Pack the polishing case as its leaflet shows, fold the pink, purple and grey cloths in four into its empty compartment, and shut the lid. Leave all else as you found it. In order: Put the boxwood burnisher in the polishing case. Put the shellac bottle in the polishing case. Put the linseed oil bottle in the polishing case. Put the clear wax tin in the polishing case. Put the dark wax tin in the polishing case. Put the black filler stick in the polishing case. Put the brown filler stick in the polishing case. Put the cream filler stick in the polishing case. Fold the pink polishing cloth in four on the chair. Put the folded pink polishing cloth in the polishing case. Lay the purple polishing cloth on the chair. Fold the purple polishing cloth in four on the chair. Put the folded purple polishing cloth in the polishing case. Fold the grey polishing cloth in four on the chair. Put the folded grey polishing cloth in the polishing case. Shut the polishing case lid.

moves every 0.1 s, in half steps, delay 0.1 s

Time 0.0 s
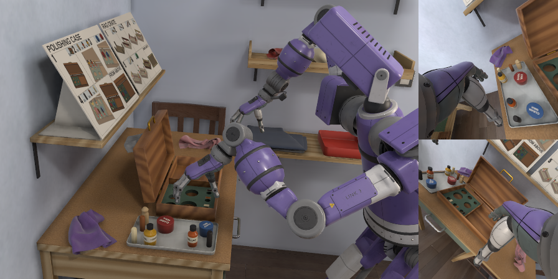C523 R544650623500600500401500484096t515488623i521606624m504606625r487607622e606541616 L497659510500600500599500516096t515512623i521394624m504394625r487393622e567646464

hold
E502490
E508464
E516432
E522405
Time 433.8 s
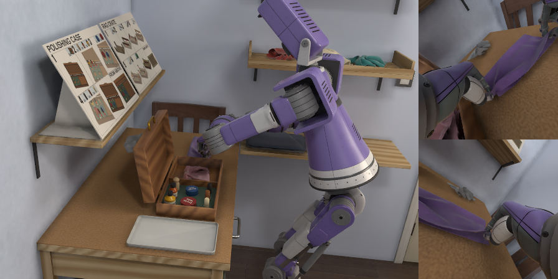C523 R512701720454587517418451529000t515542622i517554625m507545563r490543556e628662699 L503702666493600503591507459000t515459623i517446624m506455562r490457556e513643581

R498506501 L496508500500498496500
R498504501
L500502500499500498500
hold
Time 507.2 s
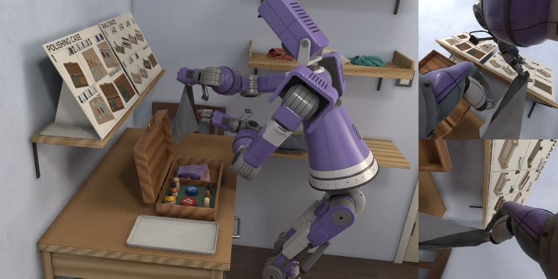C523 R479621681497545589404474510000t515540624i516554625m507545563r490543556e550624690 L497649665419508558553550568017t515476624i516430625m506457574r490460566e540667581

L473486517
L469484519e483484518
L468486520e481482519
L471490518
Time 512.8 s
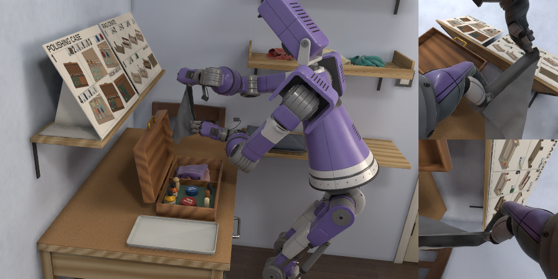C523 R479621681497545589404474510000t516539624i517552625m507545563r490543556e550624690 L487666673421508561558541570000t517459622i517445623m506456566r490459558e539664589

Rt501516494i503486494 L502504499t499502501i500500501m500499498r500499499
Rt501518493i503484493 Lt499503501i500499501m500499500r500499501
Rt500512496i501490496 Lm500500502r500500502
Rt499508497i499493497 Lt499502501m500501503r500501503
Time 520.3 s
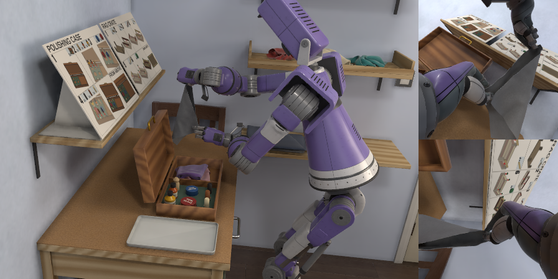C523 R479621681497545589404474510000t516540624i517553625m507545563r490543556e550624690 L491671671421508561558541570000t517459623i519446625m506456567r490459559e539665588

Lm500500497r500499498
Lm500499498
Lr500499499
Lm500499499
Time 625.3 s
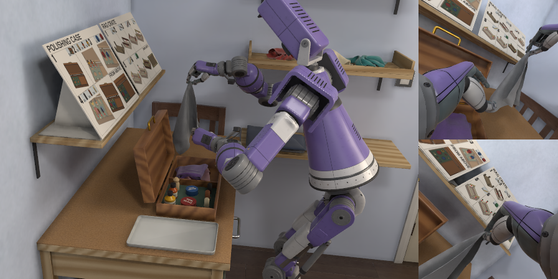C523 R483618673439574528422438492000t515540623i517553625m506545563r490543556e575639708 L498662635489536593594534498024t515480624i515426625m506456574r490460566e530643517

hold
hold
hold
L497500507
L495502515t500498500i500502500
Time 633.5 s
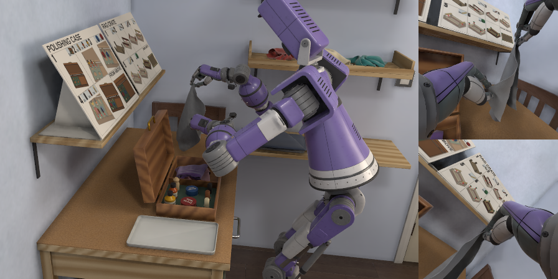C523 R487625690435569532428430506000t515540623i517553625m506545563r490543556e586663691 L494663663486559579589542485000t516458622i522448624m506455563r490457555e513644547

R508516535496508505500 L506484501484504508500
R508516535494508506500 L504486500482504509500
R508514535495508508500 L503484501482502509500
R507514533497508507500 L504486502484502508500e482476513
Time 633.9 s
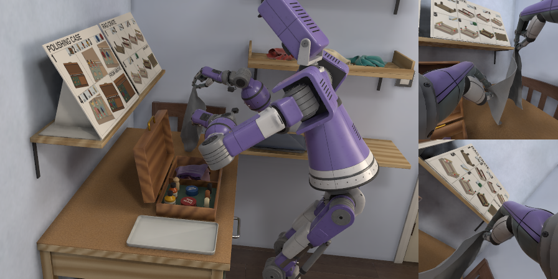C523 R489629698434567533432428512000t515540623i517554625m506545563r490543556e592665690 L495660663483568571586545477000t516457622i522448624m506455563r490457555e510639549

R506510525498506504500 L504490502489502505500e486480511
R504508514499504503500 L503494501492500503500
L502496499
hold
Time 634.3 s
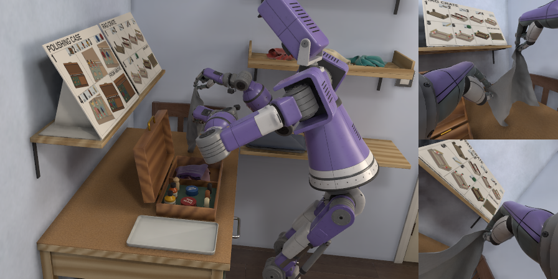C523 R490630703433566535435426516000t515540623i517554625m506545563r490543556e594666690 L496658663481573566584547473000t516457622i522448624m506455563r490457555e508636551

hold
hold
hold
hold
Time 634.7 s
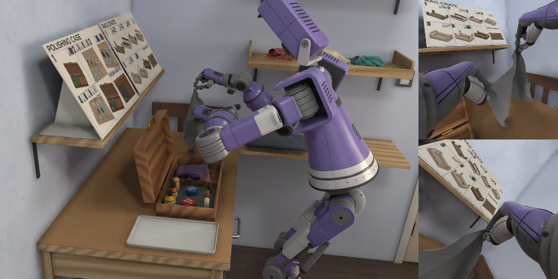C523 R490630703433566535435426516000t515540623i517554625m506545563r490543556e594666690 L496658663481573566584547473000t516457622i522448624m506455563r490457555e508636551

hold
hold
hold
hold
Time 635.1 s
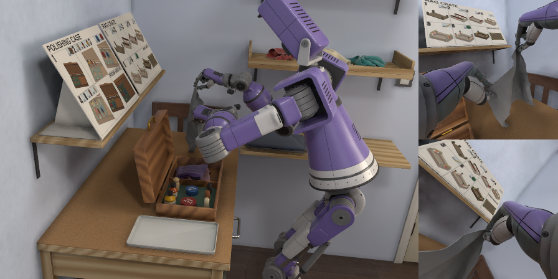C523 R490630703433566535435426516000t515540623i517554625m506545563r490543556e594666690 L496658663481573566584547473000t516457622i522448624m506455563r490457555e508636551

hold
hold
hold
hold
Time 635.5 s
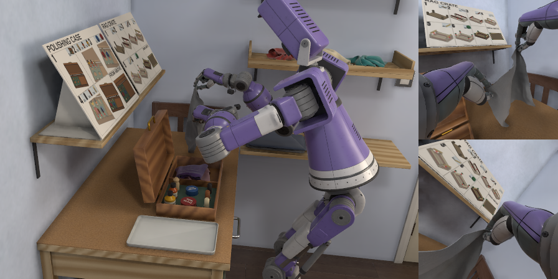C523 R490630703433566535435426516000t515540623i517554625m506545563r490543556e594666690 L496658663481573566584547473000t516457622i522448624m506455563r490457555e508636551

hold
hold
hold
hold
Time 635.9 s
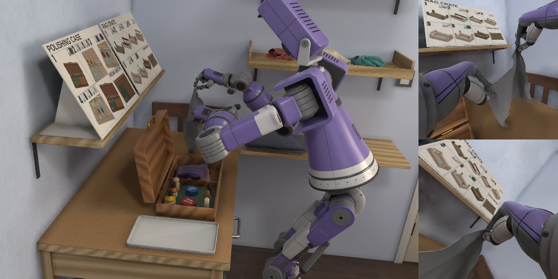C523 R490630703433566535435426516000t515540623i517554625m506545563r490543556e594666690 L496658663481573566584547473000t516457622i522448624m506455563r490457555e508636551

hold
hold
hold
hold
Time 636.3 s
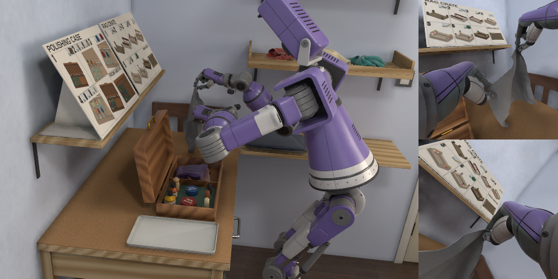C523 R490630703433566535435426516000t515540623i517554625m506545563r490543556e594666690 L496658663481573566584547473000t516457622i522448624m506455563r490457555e508636551

hold
hold
hold
hold
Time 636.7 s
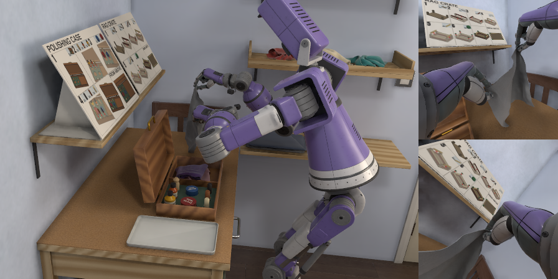C523 R490630703433566535435426516000t515540623i517554625m506545563r490543556e594666690 L496658663481573566584547473000t516457622i522448624m506455563r490457555e508636551

hold
hold
hold
hold
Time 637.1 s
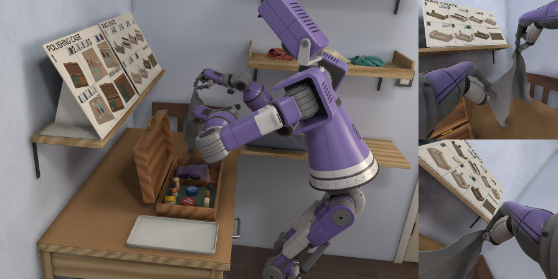C523 R490630703433566535435426516000t515540623i517554625m506545563r490543556e594666690 L496658663481573566584547473000t516457622i522448624m506455563r490457555e508636551

hold
hold
hold
R502500503498500501500 L501498502499500503500
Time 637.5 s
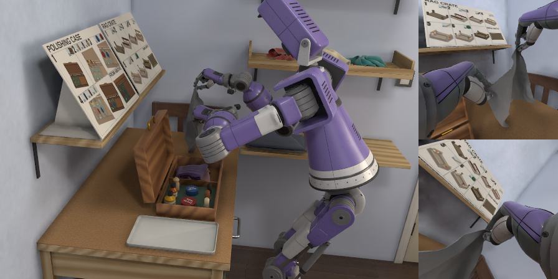C523 R490630703433566535435426516000t515540623i517554625m506545563r490543556e594666690 L496658663481573566584547473000t516457622i522448624m506455563r490457555e508636551

R505502508 L504492502496500505500
R511504514499500503500 L508486505492502505500
R517506520498500504500 L511480507489502509500
R520506525498500504500 L511478507486500511500
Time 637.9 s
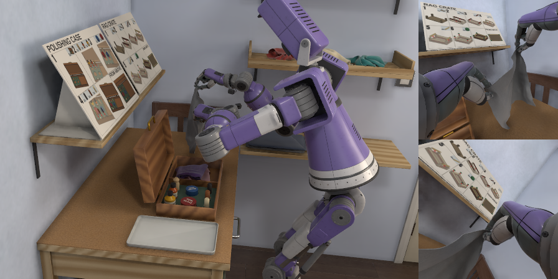C523 R492631705432565535436425517000t515540623i517554625m506545563r490543556e598667691 L497656663479575563582549470000t516457622i522448624m506455563r490457555e507635553

R519506523 L511478507486500511500
R519506523498502504500 L513476509486502511500
R519506523499502506500 L514478508486502511500e486476527
R520508525499502506500 L514478508486500511500
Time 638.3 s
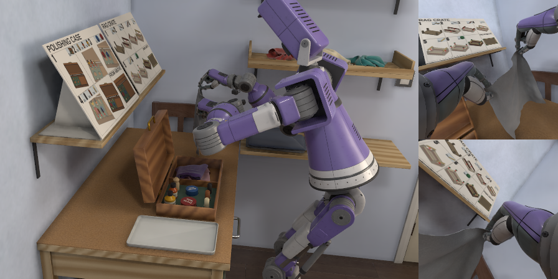C523 R496632710431564534439423518000t515540623i517554625m506545563r490543556e604667692 L499651665473578556577552464000t516457622i522448624m506455563r490457555e504631559

R520508525 L514480508486500511500
R521508522498500504500 L514482508486500511500
R522510520498500504500 L514486508487502510500
R526514519498500504500 L514486508490504511500
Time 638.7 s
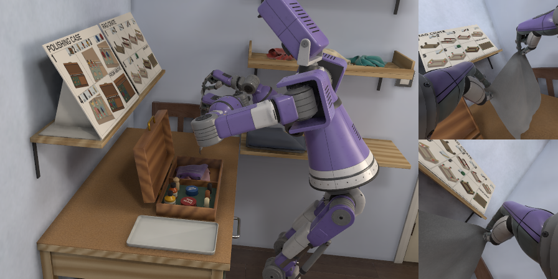C523 R501634715429562533441422519000t515540623i517554625m506545563r490543556e611667693 L502647666466581547573555459000t516457622i522448624m506455563r490457555e503627565

R529514520498498504500 L517486508492506510500
R531516519497496502500 L517488508491506508500
R531518516497496502500 L517492508491506508500
R530520514497496502500 L517494508493506507500
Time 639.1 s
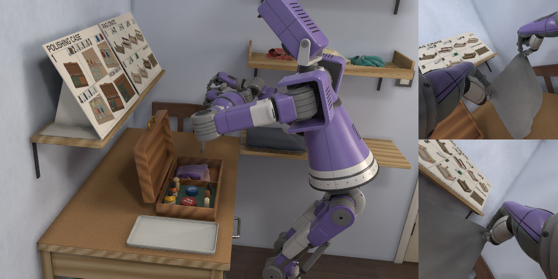C523 R507637719427561531442421520000t515540623i517554625m506545563r490543556e622666694 L506644667462581543567557452000t516457622i522448624m506455563r490457555e502625569

R530520514498496501500 L519494507494506509500e498486515
R530518514498496501500 L520496509494506509500
R530518514497496502500 L517496508493506507500
R524516511 L511498507495504503500
